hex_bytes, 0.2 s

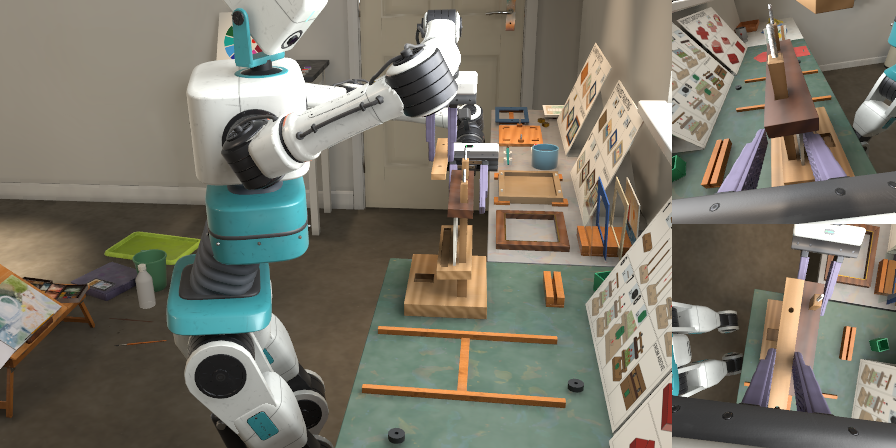R 186 476 1478, 3 98 22, 98 0 -17, 25. L 257 628 1580, -14 50 -85, -99 0 17, 50. Base. Camera 796, -2 38 92, 100 4 0

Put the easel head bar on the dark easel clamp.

92795B77D800800800FF28008008008008008009BD800800800
